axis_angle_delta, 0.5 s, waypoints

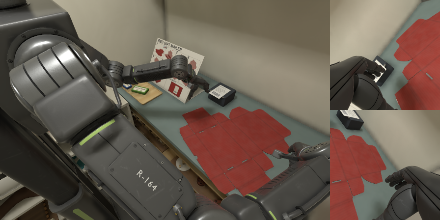R 521 -483 992, 4 -2 -100, 94 34 3, 81, tips 13 -10 103, 18 89 104, 3 90 105, -11 90 102, -24 88 86. L 554 -52 981, 3 2 -100, -98 20 -3, 81, tips 13 10 103, 18 -89 104, 3 -89 105, -11 -90 102, -24 -88 86. Base. Camera 81 -471 1488, 39 60 -70, 80 -59 -6

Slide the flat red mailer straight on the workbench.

right position: 2.4 0.1 0.7; rotation: -0.09 -0.18 0.98 2.6
left position: 6.9 0.7 1.7; rotation: 0.00 -0.28 -0.96 3.6
